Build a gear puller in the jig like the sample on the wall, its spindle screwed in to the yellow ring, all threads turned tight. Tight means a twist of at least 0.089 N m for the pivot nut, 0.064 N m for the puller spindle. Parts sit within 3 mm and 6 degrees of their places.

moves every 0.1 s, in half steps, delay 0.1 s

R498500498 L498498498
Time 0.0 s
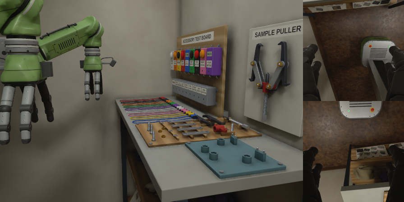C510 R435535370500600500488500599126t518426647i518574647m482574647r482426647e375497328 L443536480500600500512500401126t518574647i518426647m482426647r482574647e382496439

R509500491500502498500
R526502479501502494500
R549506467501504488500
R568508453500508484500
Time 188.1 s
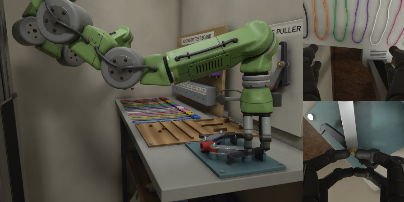C510 R563555383507600498535500594009t519487631i518512631m482507629r482494630e483506391 L467536551500600500530500405126t518574647i518426647m482426647r482574647e414497499

R498498500t500497500i500503500m500502499r500498499
R498492502500498500500t500495500i500506500m500507500r500493500
R493474507500488500500i500506500m500509501r500491501
R483460516498472502500t499498500m500508502r500492501
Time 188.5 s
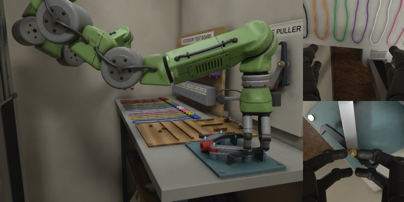C510 R563553384506600498532500595019t519482631i518517631m482513629r482487630e483506391 L467536551500600500530500405126t518574647i518426647m482426647r482574647e414497499

R467468533496444504500i500501499r500495501
R453488549495418507500
R443500556495404507500t500501500
R443502558497402506500m500501500r500499500
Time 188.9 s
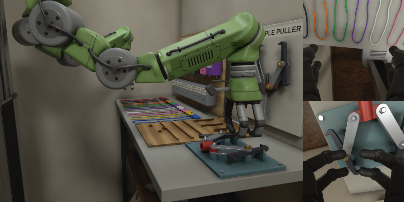C510 R555549392505600497482504598020t518481631i518518630m482517631r482483630e477507395 L467536551500600500530500405126t518574647i518426647m482426647r482574647e414497499

R443504558499402506500
R445502558499402506500
R445502558499400506500
R445502558499402508500
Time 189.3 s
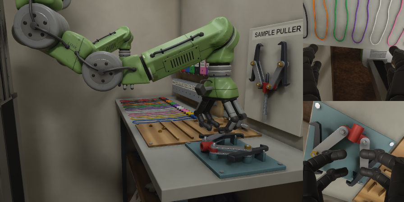C510 R543550405502600498423503563019t518482631i518518630m482518631r482482631e468508399 L467536551500600500530500405126t518574647i518426647m482426647r482574647e414497499

R443502556499402508500
R443502556501402506500
R443504556503400506500
R445504556503402506500
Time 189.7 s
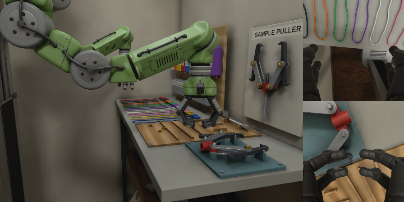C510 R532551416500600498400500498019t518482631i518518630m482518631r482482631e459507401 L467536551500600500530500405126t518574647i518426647m482426647r482574647e414497499

R445502558503402508500
R445502558503402508500
R445502556505402506500
R443502556505402506500
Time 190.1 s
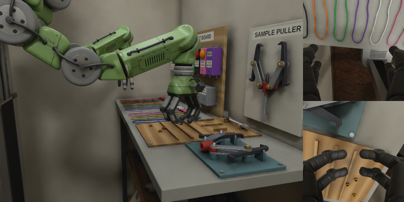C510 R521551428497600498425496434019t518482631i518518630m482518631r482482631e452505402 L467536551500600500530500405126t518574647i518426647m482426647r482574647e414497499

R443502556505402506500
R445502556507402507500
R445506556507402507500
R449510553507408505500
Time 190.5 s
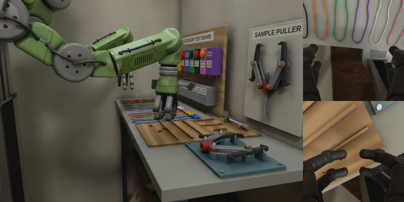C510 R509552440494600498486497401019t518482631i518518630m482518631r482482631e447502403 L467536551500600500530500405126t518574647i518426647m482426647r482574647e414497499

R460530540507430505500
R474544523506456503500
R487536509504480502500
R494514503502494500500
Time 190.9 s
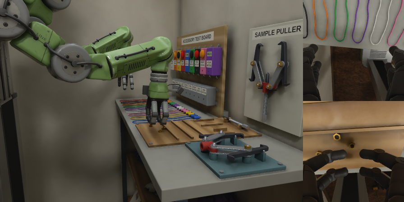C510 R503559446492600498523500403019t518482631i518518630m482518631r482482631e445504403 L467536551500600500530500405126t518574647i518426647m482426647r482574647e414497499

hold
hold
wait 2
R500500496
hold
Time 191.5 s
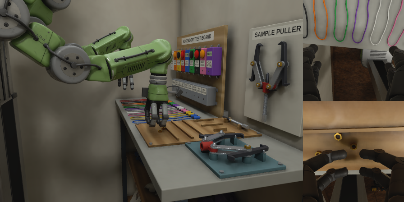C510 R503559446492600498523500403019t518482631i518518630m482518631r482482631e445504403 L467536551500600500530500405126t518574647i518426647m482426647r482574647e414497499

hold
hold
R500508500500498500500
R500518500
R500524500
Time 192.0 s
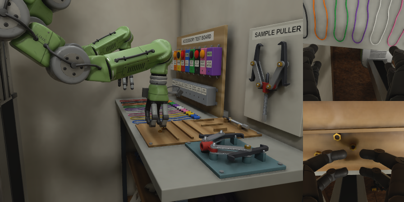C510 R503561446492600498524500403019t518482631i518518630m482518631r482482631e445505403 L467536551500600500530500405126t518574647i518426647m482426647r482574647e414497499

R500522500
R498520498
R498514498
R498506498
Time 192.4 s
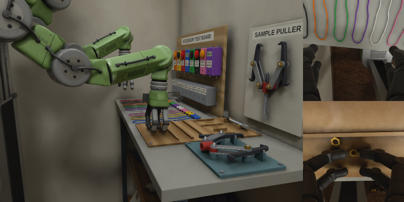C510 R503565446492600498524500403019t518482631i518518630m482518631r482482631e445507403 L467536551500600500530500405126t518574647i518426647m482426647r482574647e414497499

hold
R498502498
hold
Rt500502501i500498501m500497500r500503500
Rt500504501i500496501m500495500r500505500
Rm500495500
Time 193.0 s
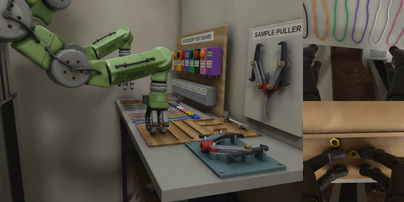C510 R503565446493600498524500403017t518484630i518517630m482517631r482483631e445507403 L467536551500600500530500405126t518574647i518426647m482426647r482574647e414497499

Rt500503500i500495500m500495500r500505500
Rt500503500i500495500m500495500r500505500
Rt500498500i500500501m500495500r500505500
Ri500501500m500495500r500505500
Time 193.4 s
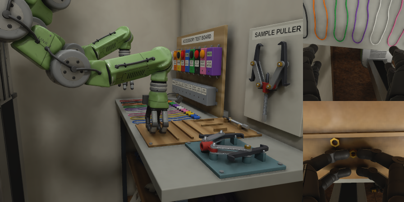C510 R503565447493600498524500403009t518487631i518513631m482510631r482489631e445507403 L467536551500600500530500405126t518574647i518426647m482426647r482574647e414497499

Rm500495500r500505500
Rt500501500i500499500m500499499r500501499
Rt500503499i500496498m500497497r500503497
R500500498t500504499i500495498m500496497r500504497
R500492498i500494498
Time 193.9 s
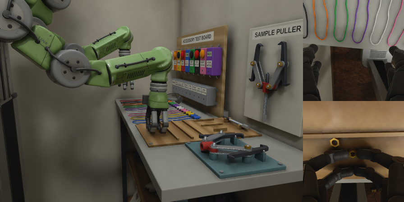C510 R503566446492600498524500403009t518487630i518512630m482507630r482493630e445507403 L467536551500600500530500405126t518574647i518426647m482426647r482574647e414497499

R501482494
R510474477500502500500t500504499m500496498r500504498
R524472455500506500500
R541472424500510500500
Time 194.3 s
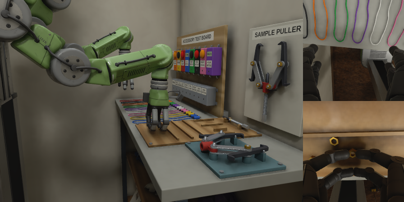C510 R505562444492600498523500403008t518487630i518511630m482506629r482494629e445505402 L467536551500600500530500405126t518574647i518426647m482426647r482574647e414497499

R555472400500514500500
R559472388500514500500
R561470387498514500500
R563470387498514500500
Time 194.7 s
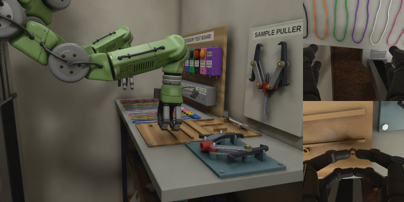C510 R516556424492600500514501401007t518488631i518511630m482506629r482494629e449502400 L467536551500600500530500405126t518574647i518426647m482426647r482574647e414497499

R563470387498516500500
R561470387498516498500
R560474392498514498500
R548492411498510500500
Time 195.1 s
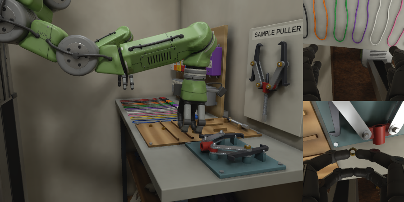C510 R529550401492600500503501400007t518488631i518511630m482506629r482494629e459497396 L467536551500600500530500405126t518574647i518426647m482426647r482574647e414497499

R534510434498508500500
R517512466
hold
R498498500
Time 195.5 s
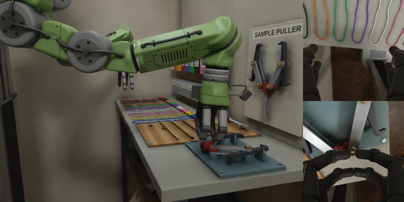C510 R536552390491600500498500400007t518488631i518511630m482506629r482494629e464497394 L467536550500600500530500405126t518574647i518426647m482426647r482574647e414497499

R498498500500500498500
hold
R498500500
hold
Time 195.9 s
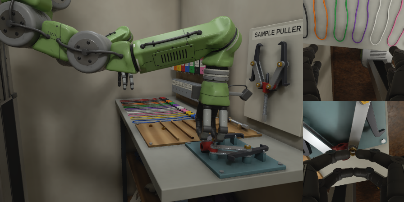C510 R536552390492600500498500400007t518488631i518511630m482506629r482494629e464497394 L467536551500600500530500405126t518574647i518426647m482426647r482574647e414497499

hold
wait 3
R494506501499500490500
R492512501500500484500
R492510501501502486500
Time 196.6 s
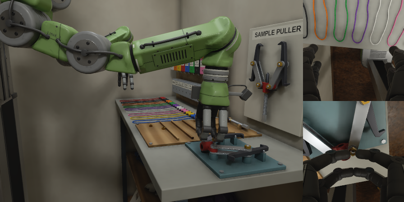C510 R535553390496600500498500400007t518488631i518511630m482506629r482494629e460500394 L467536551500600500530500405126t518574647i518426647m482426647r482574647e414497499

R496506498499504494500
R498504502500514500500
R498502504500530500500
R501502510500566500500
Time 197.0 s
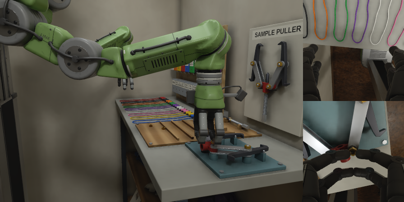C510 R535553390500600500491500400007t518488630i518511630m482506629r482494629e458501394 L467536551500600500530500405126t518574647i518426647m482426647r482574647e414497499

R504502516500598502500
R508502517500616502500
R510502515500620500500
R513502511500620500500
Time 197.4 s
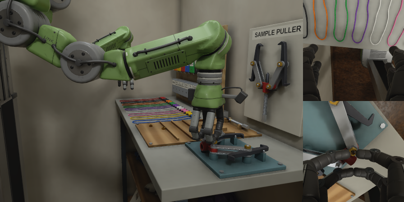C510 R536554393500600500430500428007t518488630i518511630m482506629r482494629e461504395 L467536551500600500530500405126t518574647i518426647m482426647r482574647e414497499

R515502509500620500500
R517502504500622502500
R516502500500622500500
R516502496500620500500
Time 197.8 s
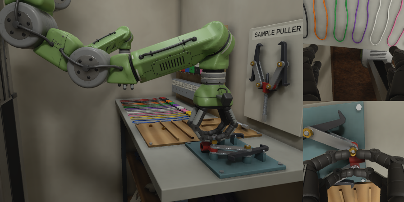C510 R540554395500600500400500506007t518488630i518511630m482506629r482494629e465507395 L467536551500600500530500405126t518574647i518426647m482426647r482574647e414497499

R515502492500620500500
R513502489502620500500
R511502485502620500500
R506502483500620500500
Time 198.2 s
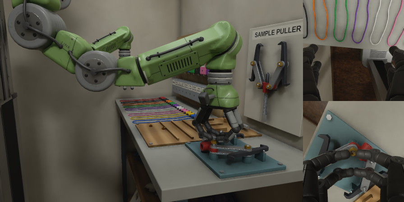C510 R543554393500600500438500579007t518488630i518511630m482506629r482494629e468509394 L467536551500600500530500405126t518574647i518426647m482426647r482574647e414497499

R504502482500620500500
R500502480500620500500
R496502480500620500500
R492502481500618500500
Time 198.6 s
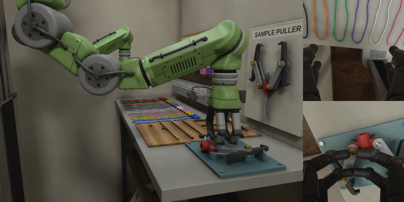C510 R544554389500600500519500598007t518488630i518511630m482506629r482494629e470511393 L467536551500600500530500405126t518574647i518426647m482426647r482574647e414497499

R488502483500620500500
R485502485500620500500
R481502488500620500500
R479502492500620500500
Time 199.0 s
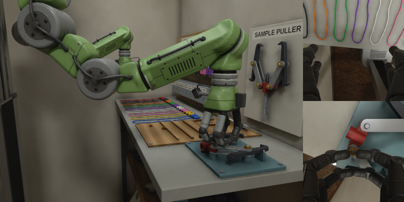C510 R542554386500600500586500551007t518488630i518511630m482506629r482494629e468514392 L467536551500600500530500405126t518574647i518426647m482426647r482574647e414497499

R480502496500620500500
R478502500500620500500
R478502504500620500500
R481502508500620502500
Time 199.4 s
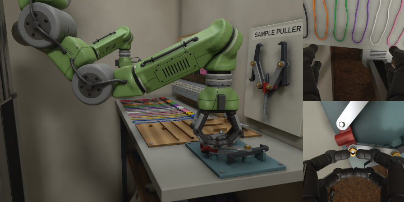C510 R538554385501600500595500469007t518488630i518511630m482506629r482494629e465517392 L467536551500600500530500405126t518574647i518426647m482426647r482574647e414497499

R483502512500612502500
R489502507498572502500
hold
R498502500500504500500
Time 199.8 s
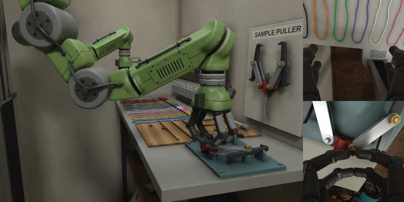C510 R536554387500600500558500418007t518488630i518511630m482506629r482494629e464518393 L467536551500600500530500405126t518574647i518426647m482426647r482574647e414497499

R498502500500500500500
hold
hold
R498502498500496500500i500496499m500496499r500504499
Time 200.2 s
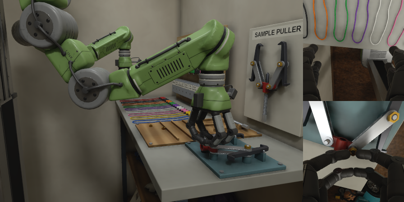C510 R536554387500600500557500418007t518488630i518511630m482506629r482494629e464518393 L467536551500600500530500405126t518574647i518426647m482426647r482574647e414497499

R500502498500486502500t500501500i500498500m500499500r500501500
R504500496498448502500t500499500i500501500m500501500r500499500
R509500491496404502500t500498500m500501499r500499499
R513500491496380502500t500497500i500502500m500502499r500498499
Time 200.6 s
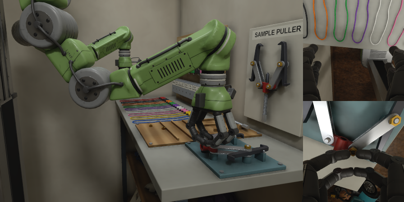C510 R537554386500600499575500434008t518487630i518512630m482507630r482493630e465517393 L467536551500600500530500405126t518574647i518426647m482426647r482574647e414497499

R516498494496376502500t500497500i500503500m500503500r500497500
R516498498494378501500i500503500m500503500r500497500
R516498502494378499500i500503500
R515496507496378496500i500501500m500505500r500495500
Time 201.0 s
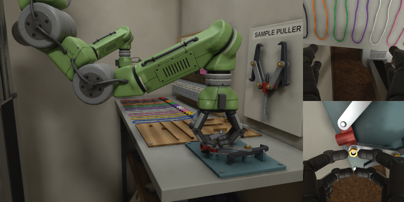C510 R540554385501600495599500515015t518484630i518515630m482510630r482490630e467515393 L467536551500600500530500405126t518574647i518426647m482426647r482574647e414497499

R513498509496378496500i500499500m500505501r500496501
R511498511496378496500t500501500i500499500r500496501
R509498513498376496500
R504498516499376494500
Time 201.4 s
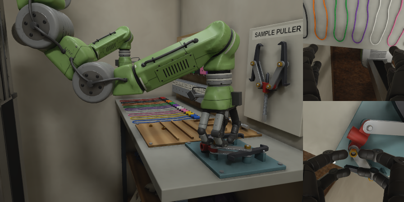C510 R543554388507600496552500585015t518485630i518515630m482515630r482486630e465514394 L467536551500600500530500405126t518574647i518426647m482426647r482574647e414497499

R500496516499378494500
R496496517499378494500
R494498517501378494500
R489498515503378494500
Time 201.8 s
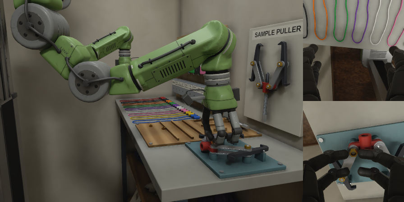C510 R544553391511599504468500595014t518485630i518515630m482515630r482485630e463514393 L467536551500600500530500405126t518574647i518426647m482426647r482574647e414497499

R487498511504378496500
R485498510502376498500
R484498506502376500500
R482498504502378500500
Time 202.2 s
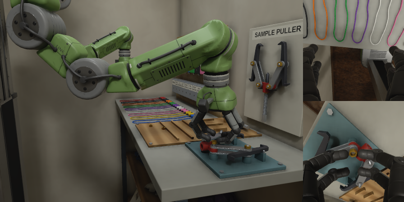C510 R541553394505599513407500536014t518485630i518515630m482515630r482485630e464510392 L467536551500600500530500405126t518574647i518426647m482426647r482574647e414497499

R482500500500378500500
R482500496500376498500
R483498494500376500500
R485498489500376500500
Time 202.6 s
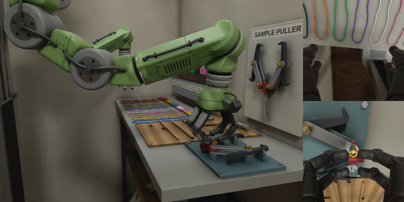C510 R538554394493599513412500452014t518485630i518515630m482515630r482485630e467504392 L467536551500600500530500405126t518574647i518426647m482426647r482574647e414497499

R489498489500384500500
R491498491500426500500
R496498496500470500500e500480502 Le500502500
hold
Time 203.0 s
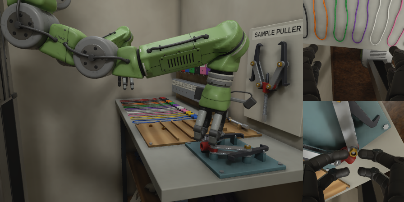C510 R536553392486599506460500408014t518485630i518515630m482515630r482485630e468499393 L467536551500600500530500405126t518574647i518426647m482426647r482574647e414497499

hold
hold
R498498500500504500500t500503500i500498500m500497500r500502500
R498498500500506500500t500505500i500495500m500495500r500505500
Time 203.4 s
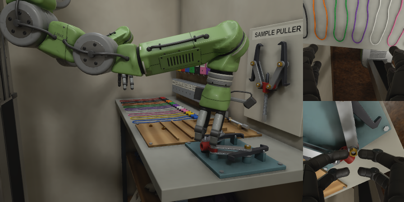C510 R536553392486599506461500408014t518485630i518515630m482515630r482485630e468498393 L467536551500600500530500405126t518574647i518426647m482426647r482574647e414497499

R498500500500512500500m500496500
R500500502500524500500t500502499i500495498m500495498r500505498
R503500506500562500500t500502498i500496497
R507500509500598500500t500504498i500494497m500496498r500503498
